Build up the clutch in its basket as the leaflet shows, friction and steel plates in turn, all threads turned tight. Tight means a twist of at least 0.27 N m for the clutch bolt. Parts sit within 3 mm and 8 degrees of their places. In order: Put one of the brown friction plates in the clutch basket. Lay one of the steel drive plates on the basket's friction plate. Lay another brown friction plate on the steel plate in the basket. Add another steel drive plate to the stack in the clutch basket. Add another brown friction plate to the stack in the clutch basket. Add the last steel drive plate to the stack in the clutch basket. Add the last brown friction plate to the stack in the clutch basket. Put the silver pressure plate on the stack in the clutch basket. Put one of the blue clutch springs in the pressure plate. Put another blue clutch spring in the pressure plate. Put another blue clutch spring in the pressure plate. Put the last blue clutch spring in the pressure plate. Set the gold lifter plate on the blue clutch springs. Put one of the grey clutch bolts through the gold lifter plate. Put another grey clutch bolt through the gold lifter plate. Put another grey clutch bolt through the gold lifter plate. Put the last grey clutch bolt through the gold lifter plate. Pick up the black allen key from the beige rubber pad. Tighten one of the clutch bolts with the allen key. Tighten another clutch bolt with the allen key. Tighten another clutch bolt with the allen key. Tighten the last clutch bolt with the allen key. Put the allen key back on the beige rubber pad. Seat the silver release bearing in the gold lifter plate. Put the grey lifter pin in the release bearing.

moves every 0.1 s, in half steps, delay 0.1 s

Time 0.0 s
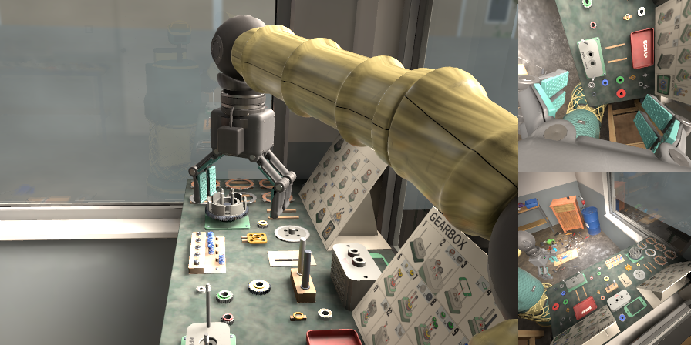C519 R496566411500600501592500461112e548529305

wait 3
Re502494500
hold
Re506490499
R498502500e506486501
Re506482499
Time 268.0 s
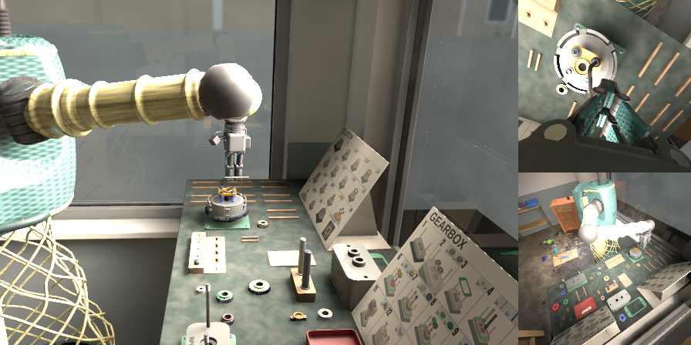C519 R487622597499600500474500597000e486536480

R464498406e456522405
R429498430498498498500e463516428
R407498471e484504472
R399498515498498500500e509492519
R414500553498498502500e533480567
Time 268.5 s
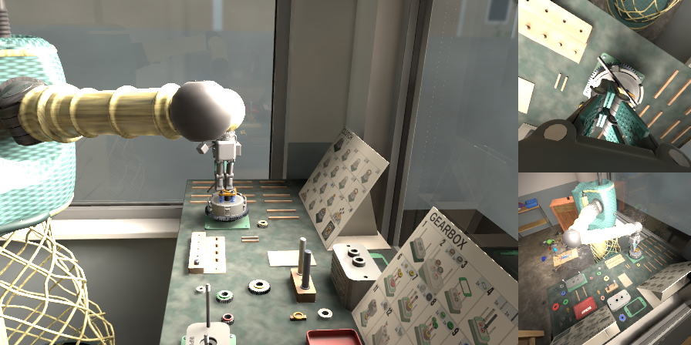C519 R476621577501600501472500596000e476540459

R444500585e547472599
R485500599e546472611
R527502597e537484602
R565500575e523492566
R589500540e510504530
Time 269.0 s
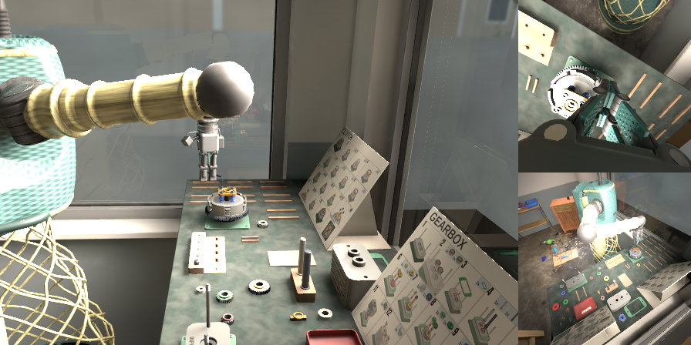C519 R467621598500600499472501596000e486534483

R597500497e496508481
R589500455e483512443
R561498423e471516413
R521498404e461520398
R479498402e457522401
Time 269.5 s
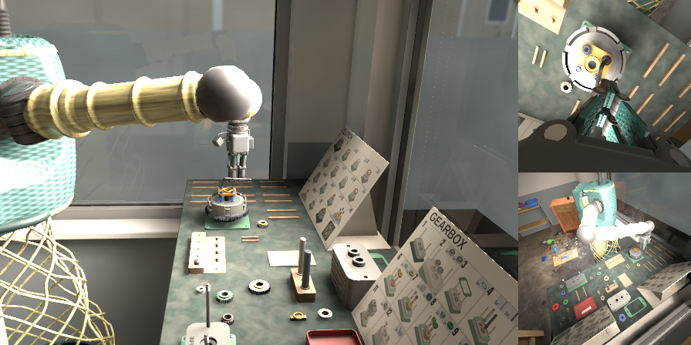C519 R489621594499600500472500596000e484537476

R438498419e459518416
R413498456e474510450
R402500497
R416500521
R446500529
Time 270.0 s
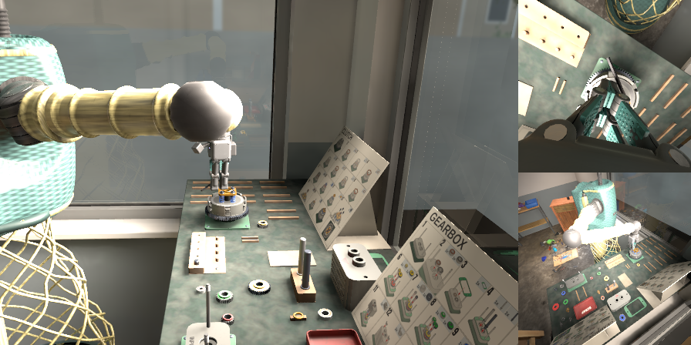C519 R473621577500600501472500596000e476540459

R471500522
R488500511
hold
R497498504
hold
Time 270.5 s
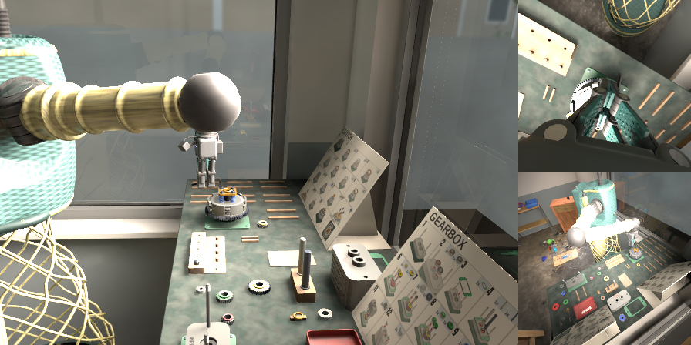C519 R465621581500600500472500596000e479538465

R500492502
R500480498
R504470503503498496526
R507464509503494490500e497490496
R508472515504490486500e501492506
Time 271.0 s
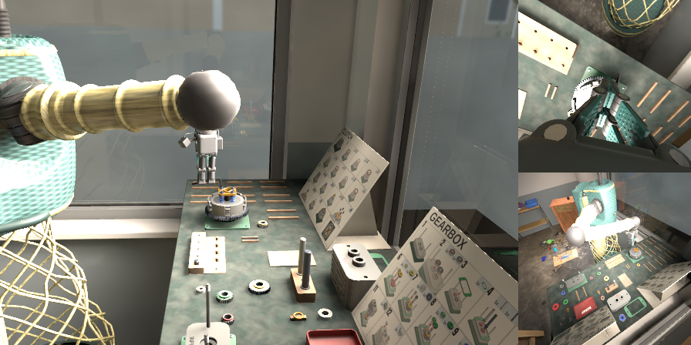C519 R465618581501600501471500596000e478536464

R507490521504490484500e506494513
R505500521504492486500
R502500512503494492500
R501500506
hold
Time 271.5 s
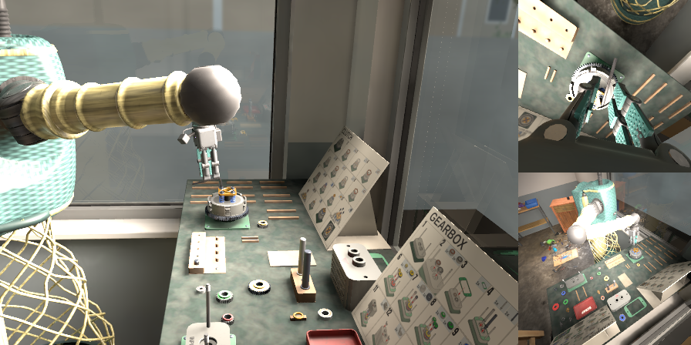C519 R467614586512599504463500593026e479535466

hold
hold
R500508500500496498500
R502518498500492498500
R502524500
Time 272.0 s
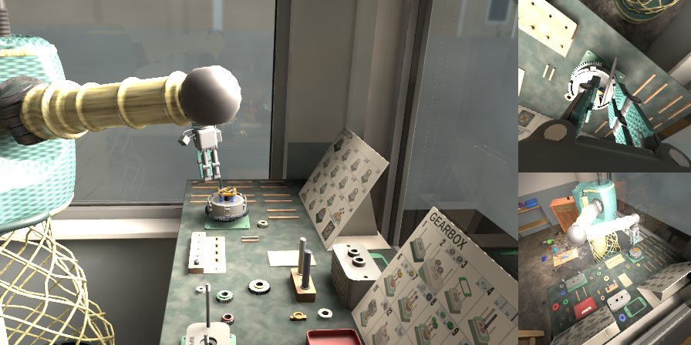C519 R467616586513599505461500592026e479535467

R502522500500498500500
R500512500
hold
R498500502
R500500502500500500474
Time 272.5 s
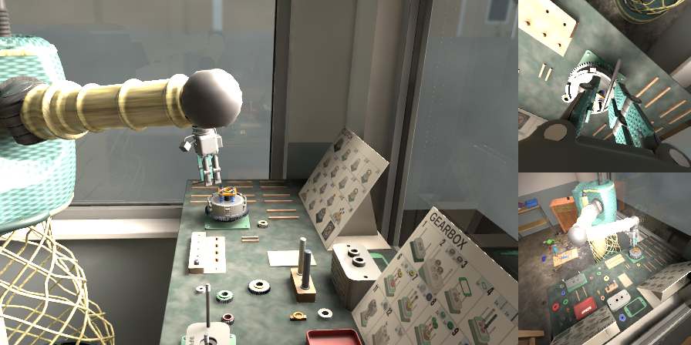C519 R468619586513599505459500591026e480537467

hold
hold
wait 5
R498500500
hold
hold
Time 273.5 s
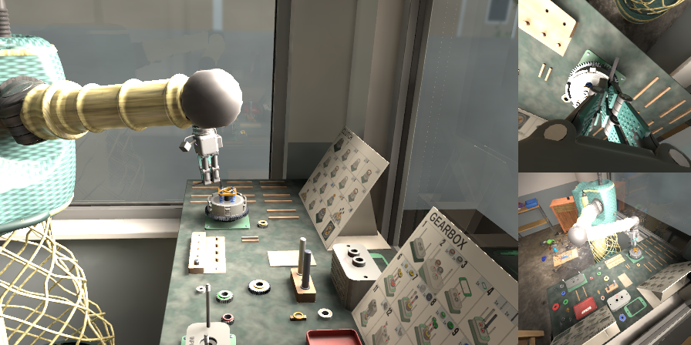C519 R468620586513599506459500591004e480537467

R499498504503514506500
R499498508505528511500
R499498510502532512500e503506504
R498498512501534510500e506504513
R498498514499534506500e509500521
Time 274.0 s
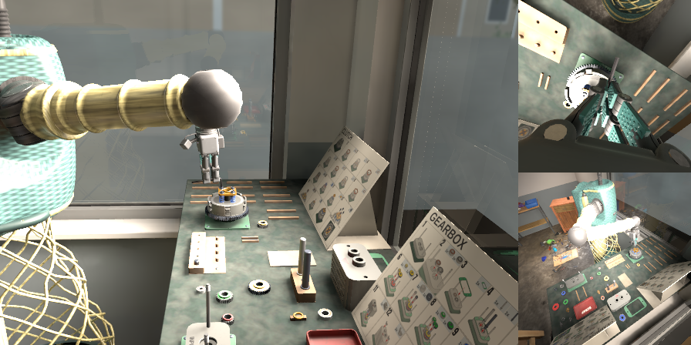C519 R468619587507600506475496597004e480537467

R498500514500534500500
R498500514500534498500
R498500514500532498500
R499500510502522498500
hold
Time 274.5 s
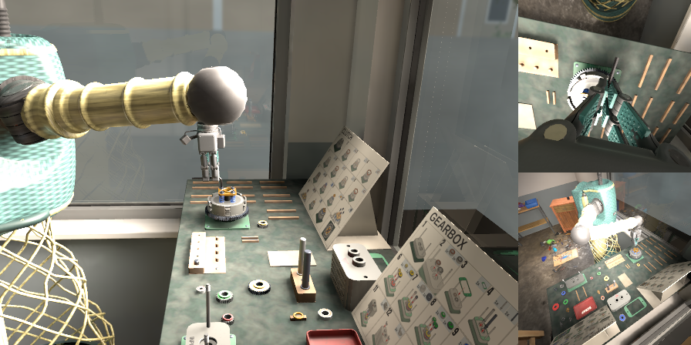C519 R468619590506600503504497600004e482536472

hold
R497500504502498498500
R498500502502488498500
R498500498501482496500
R499498496500478498500
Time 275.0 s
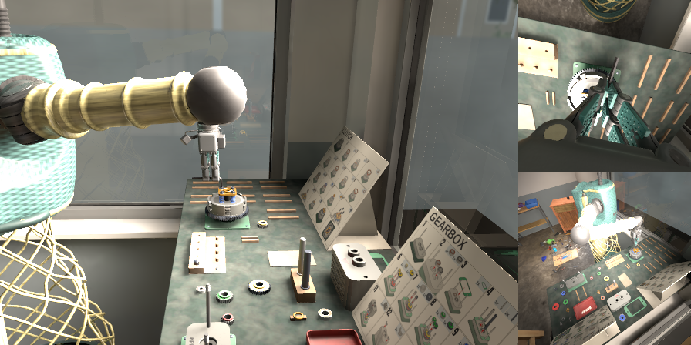C519 R468619589505600504501496600004e482536471

R498488498502484500500e494504487
R500476498e493502491
R509474491500498498500
R521478481498496498500
R540486459499494496500
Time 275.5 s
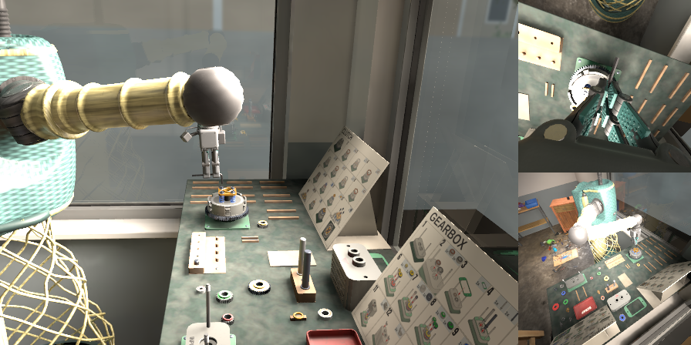C519 R469615588506600505490496599004e480536468

R560494442501492494500
R570498429501490492500e456532419
R575500425499490490500e454536421
R575502425499490490500e453536429
R574502427499490490500
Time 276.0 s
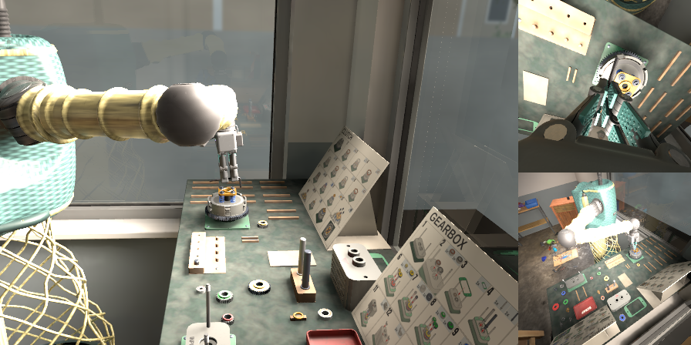C519 R485613571511599506482496598004e470542449

R572514427499490490500
R572528429499490490500
R567542434499490490500
R565552436499490490500
R565554436501488490500
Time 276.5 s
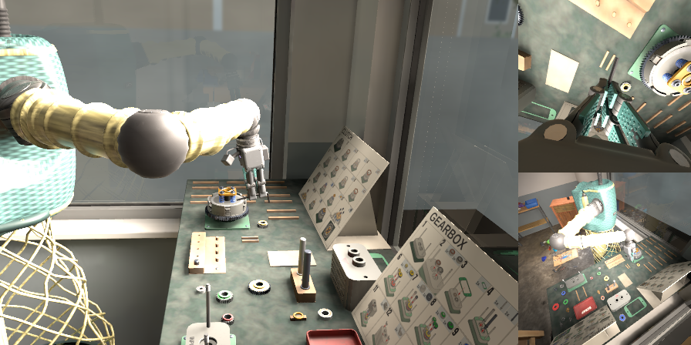C519 R506619552519598508472498596004e458550433

R563556436501488490500
R563556438502490488500
R563554440502490488500
R554548447501492490500
R542542457501494494500
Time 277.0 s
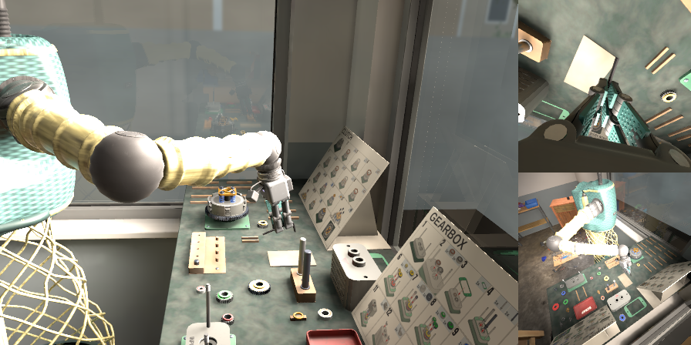C519 R524634534526596511462500593004e449557425

R526532475501496496500
R509524491
R500514500
hold
hold
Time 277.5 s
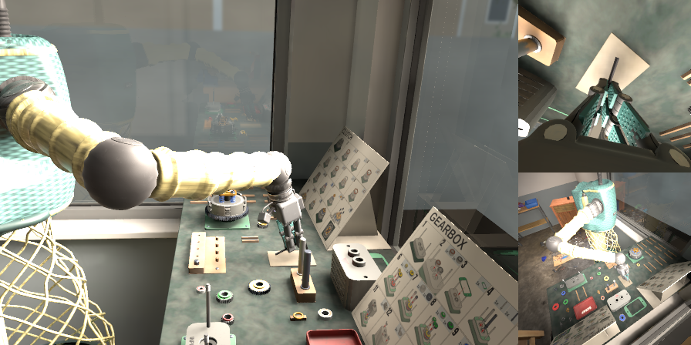C519 R530643527529595513459500591004e447559424

hold
hold
R500508502
R500514502
R498514502
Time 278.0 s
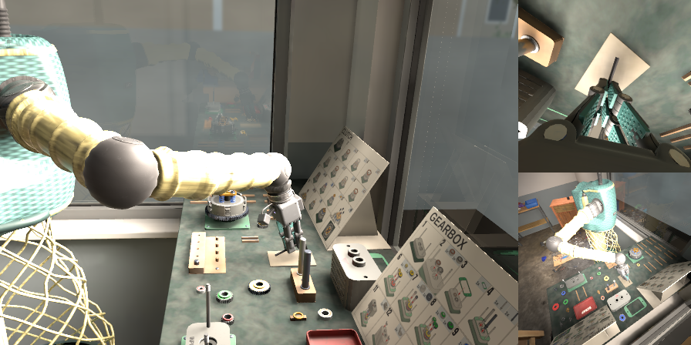C519 R530645527529595512459500591004e448559424

R498512502
R498508500
R500502500502498500510
R500500502502498500508
R498498502500500498500
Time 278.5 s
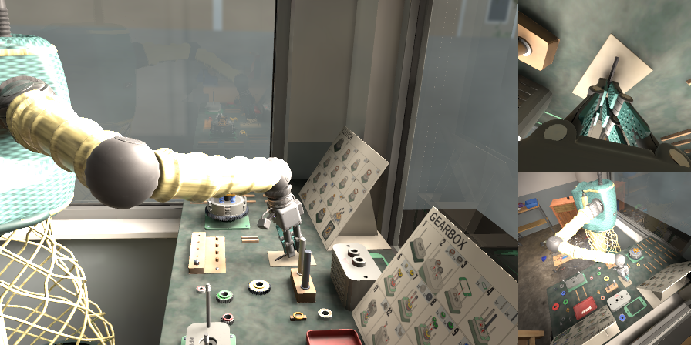C519 R530647527529595514459499591013e448559424

hold
R500500500500502500500
R501502496500510500500
R501502492500520500500
R501504490497526504500
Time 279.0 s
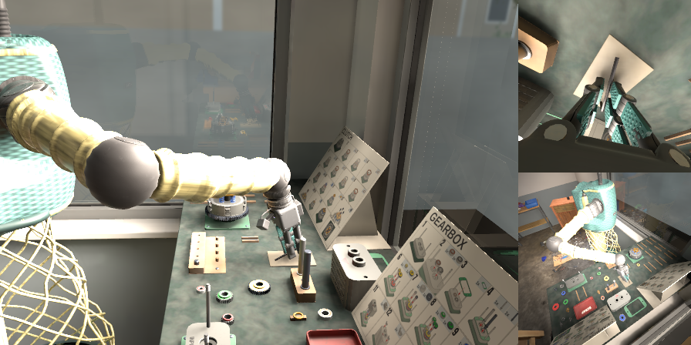C519 R530647527530595512464500593014e448559424

R503504490497526510500
R505504493496524516500
R505504493495520520500e528494520
R505504495495516522500
R503504496495512520500
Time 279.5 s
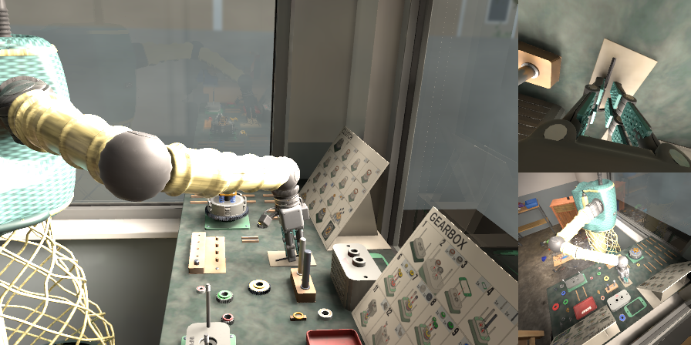C519 R531649524519598503485499599014e452557428

R502500498498508512500
hold
hold
R500486502
R498472500500500500516
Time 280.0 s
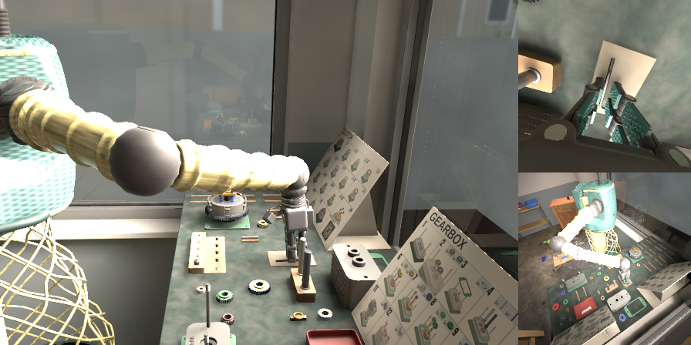C519 R532649523511599502490500600014e456556431

R491464495500502500500
R477462489500506500500
R453474474498516502500
R433486459499526504500
R418494449499532506500
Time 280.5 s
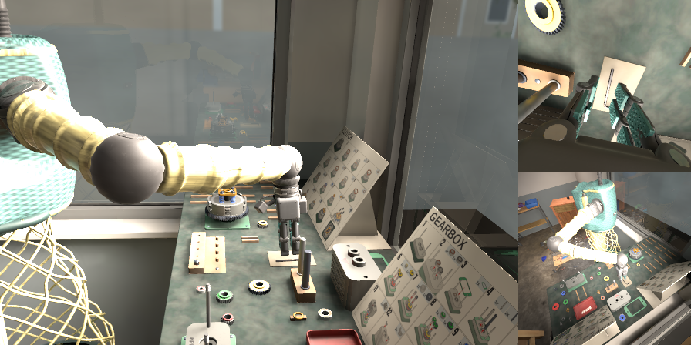C519 R525641519511599500499500600030e450558426

R408496445499534506500
R406496445499534506500
R405496443501536506500
R407496443501536506500e403536453
R407496443501536506500e401532458
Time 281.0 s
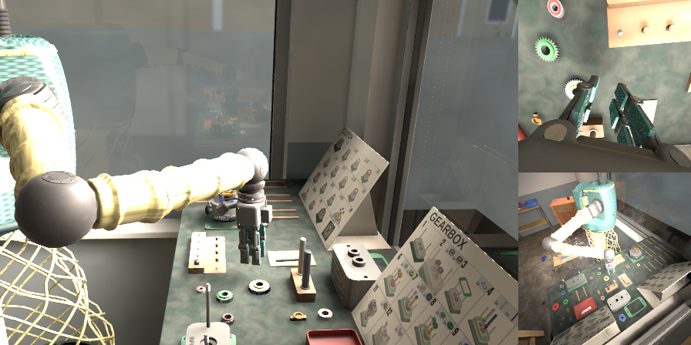C519 R500640503506600499532499595030e426569410

R407498443501534508500e394538462
R406498445501534506500e387544467
R414504450501534506500
R429512458501528506500
R457516476499516504500
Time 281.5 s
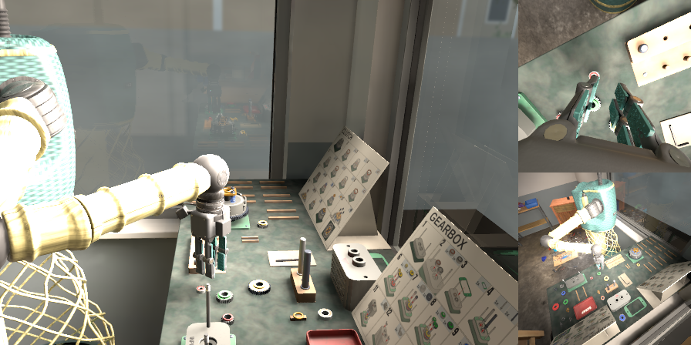C519 R476640488501600500560499580030e396580400

R483518490500506502500
R494516497
R496510499
hold
hold
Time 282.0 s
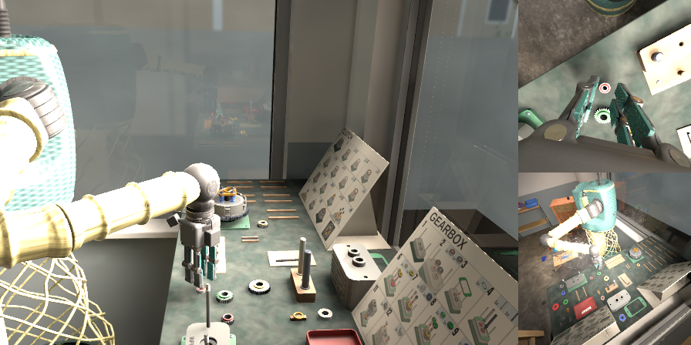C519 R472644486500600500564500577030e388581399

R500500500
hold
hold
hold
R500512502500500500497
R500524500
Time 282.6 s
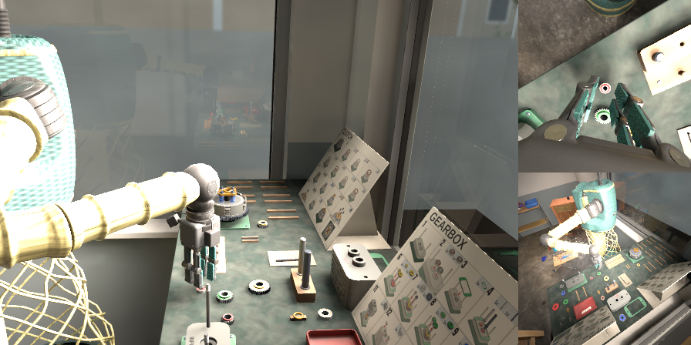C519 R472644486500600500564500577030e388581399

R500528500
R500524500
R500514502
R500504502
hold
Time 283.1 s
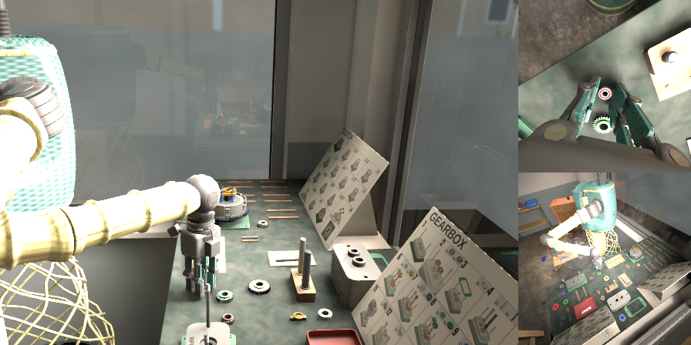C519 R472650486500600500564500577027e389581399

R500500500500500500484
hold
hold
hold
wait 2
R500486502500500500490e498508502
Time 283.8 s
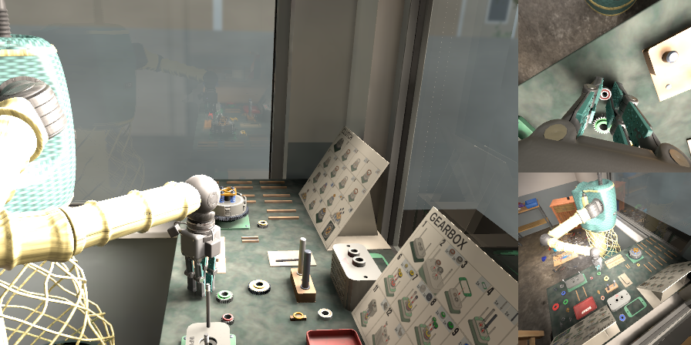C519 R472650486500600500564500577018e389581399

R500472502
R500464502
R499462506
R501468524
R504476547
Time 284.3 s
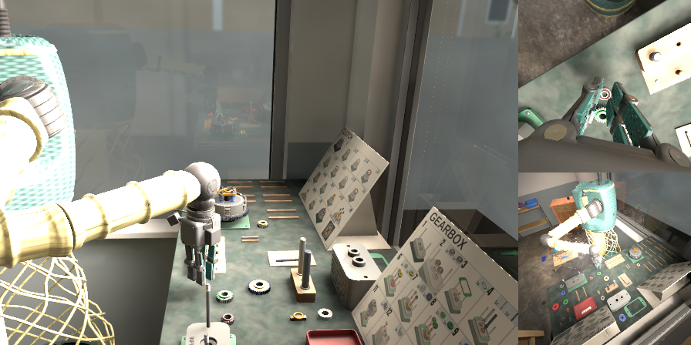C519 R472642487500600500564500577018e389582399

R508476574
R510472594
R508470602
R508470604
R508470604
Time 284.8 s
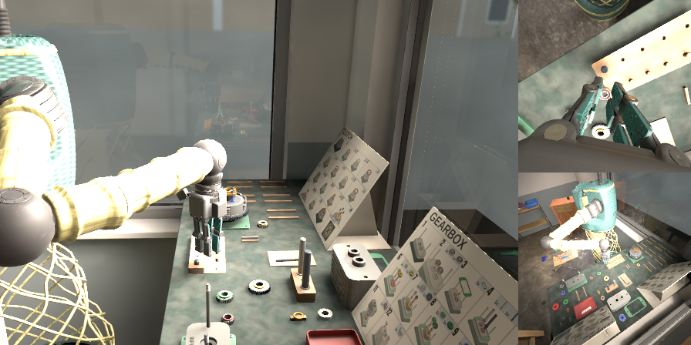C519 R474635510500600500564500577018e412575404

R510470606
R510470606
R510470604
R510468604
R508468606
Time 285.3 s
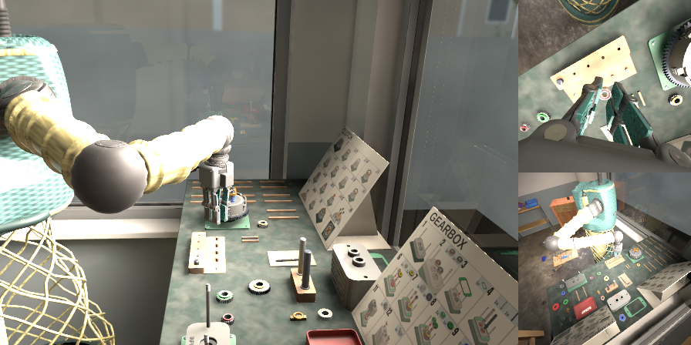C519 R477627539500600500564500577018e444560421

R508472606
R510474606
R510482608
R510488606e571456606
R511494600e561470603
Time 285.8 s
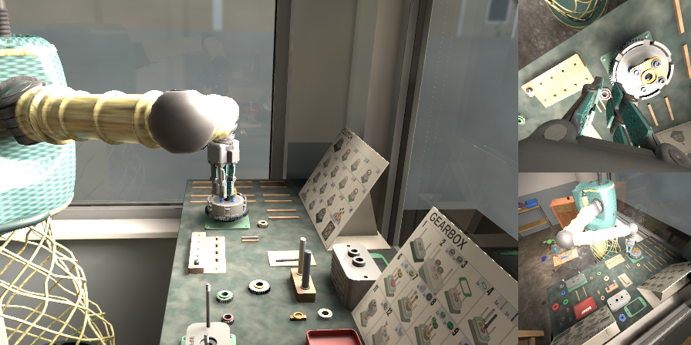C519 R479620568500600500564501577018e469543447

R510498590
R504506559
R502508529
R501508510
R501506506
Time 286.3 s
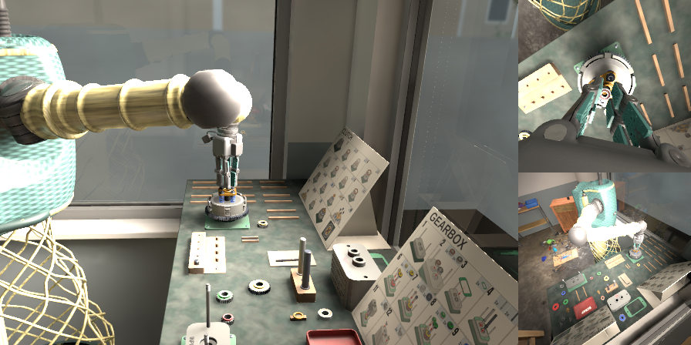C519 R481621585500600500564500577018e480537467

hold
hold
hold
hold
hold
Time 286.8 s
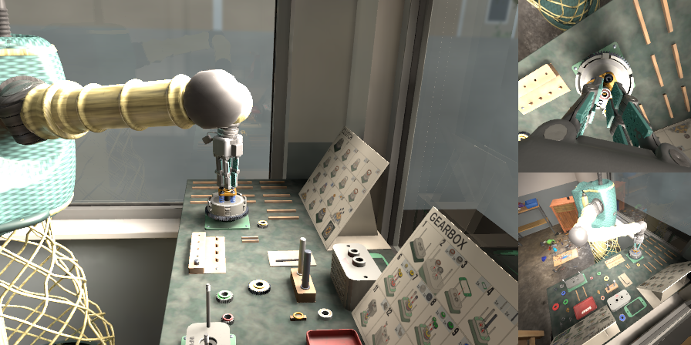C519 R481622586500600500564500577018e481537468

hold
R500502500498502500500
R502504500
R502506500
R500508500
R498508500
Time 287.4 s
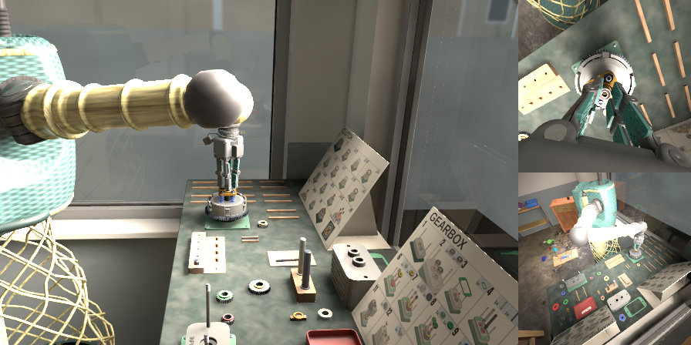C519 R482623586500600500564500577018e481537469

R498508502
R500506502
hold
hold
R500502500500500500510
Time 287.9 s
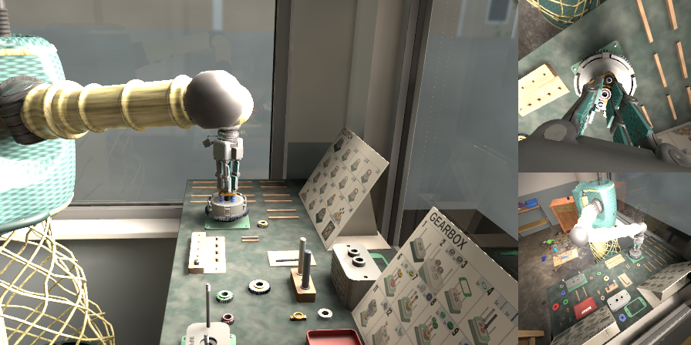C519 R481624586500600500564500577018e481538469

R500502500500500500508
hold
hold
R502496502
R502486502
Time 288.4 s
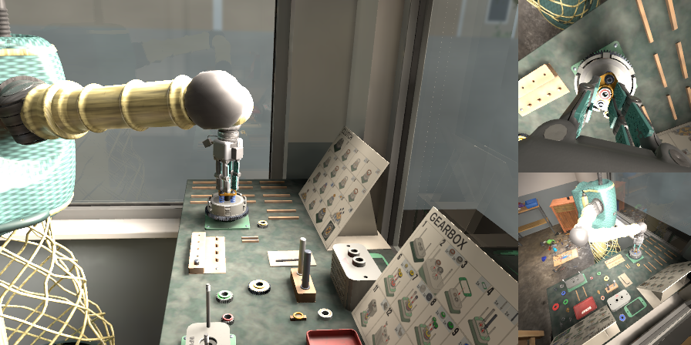C519 R481624585499600500564501577026e481538469

R499480494
R492484481
R487490460e479514459
R482494437e466526435
R479498416
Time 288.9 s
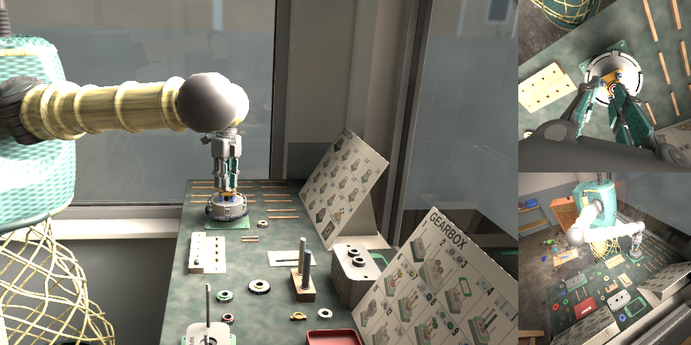C519 R480621579500600500564500577026e478538463

R474500406
R473504402
R473510404
R475520404
R475524404
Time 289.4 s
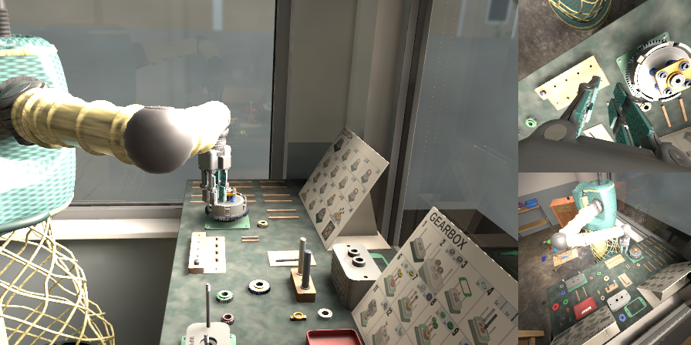C519 R473622553500600500564500577026e461548437

R475526404
R473528403
R475526404
R475526404
R477528414e390552449
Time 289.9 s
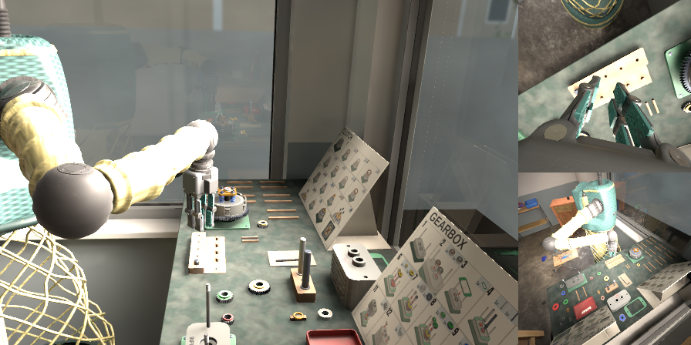C519 R466630526500600500564500577026e432567413

R481530433e412534464
R489530458e444518478
R496524481e477504491
R499516496
R500512500
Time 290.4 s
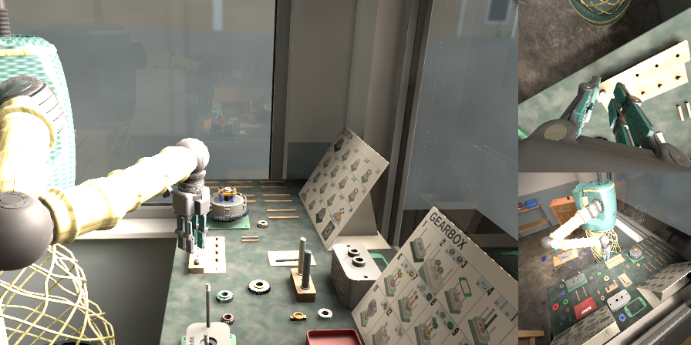C519 R463637513500600500564500577026e411576404

R500506500
hold
hold
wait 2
R500506502500500500497
R500514502
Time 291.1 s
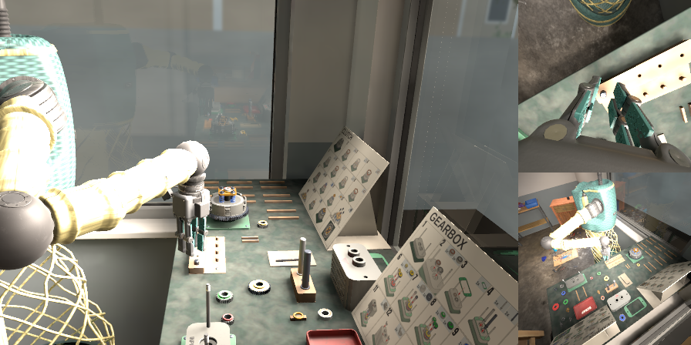C519 R463639512500600500564500577026e411576404

R500522502
R500526500500498498500
R500522500
R500514502
R500508502
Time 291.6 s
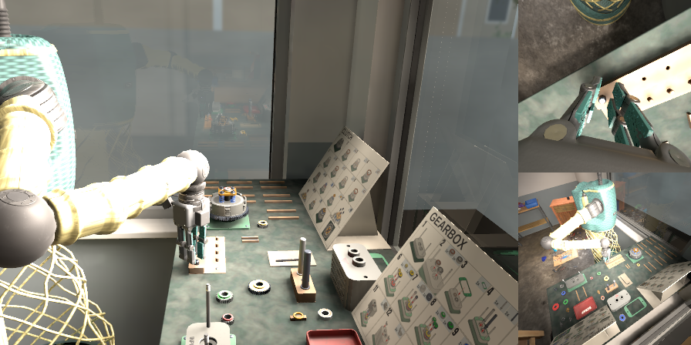C519 R463645513500600500564500577023e412575404

hold
hold
R500500500500500500485
hold
hold
